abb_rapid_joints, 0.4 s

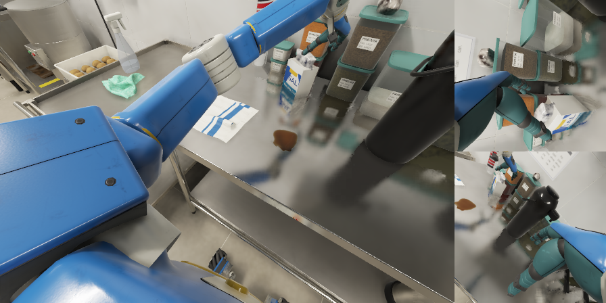R joints 85 103 -46 129 -79 78 -136, 439 -252 1156, 1 0 -100, 99 17 1, 96, tips 15 -12 123, 21 106 124, 4 106 125. L joints 82 32 -42 51 47 -69 -15, 819 165 1063, 29 41 -87, -82 57 0, 95, tips 15 8 124, 21 -102 125, 4 -102 125. Torso joints 542. Base. Head 35 51. Camera 116 42 1327, 52 36 -78, 57 -82 0
T_ROB_R: MoveAbsJ [84.6,102.6,-46.2,129.1,-78.6,78.4,-136.0], vmax, fine, tool0;
T_ROB_R: g_MoveTo 96.0;
T_ROB_R: Set_thumb [15.0,-12.0,123.1];
T_ROB_R: Set_index [21.2,105.6,124.3];
T_ROB_R: Set_middle [4.0,106.3,125.3];
T_ROB_L: MoveAbsJ [82.2,32.0,-41.8,51.3,46.6,-69.3,-15.2], vmax, fine, tool0;
T_ROB_L: g_MoveTo 95.2;
T_ROB_L: Set_thumb [15.1,8.2,124.2];
T_ROB_L: Set_index [21.2,-102.1,125.5];
T_ROB_L: Set_middle [4.1,-102.0,125.3];
Set_torso [542.1];
Set_base [0.0,0.0,0.0];
Set_head [35.0,50.8];

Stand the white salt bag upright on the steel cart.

T_ROB_R: MoveAbsJ [84.7,102.5,-46.1,129.1,-78.5,78.5,-136.0], vmax, fine, tool0;
T_ROB_L: MoveAbsJ [79.3,30.6,-42.0,45.4,45.9,-63.0,-18.1], vmax, fine, tool0;
T_ROB_L: g_MoveTo 95.1;
T_ROB_L: Set_thumb [15.3,8.3,124.5];
T_ROB_L: Set_index [21.1,-102.2,125.6];
T_ROB_L: Set_middle [4.1,-102.6,125.3];
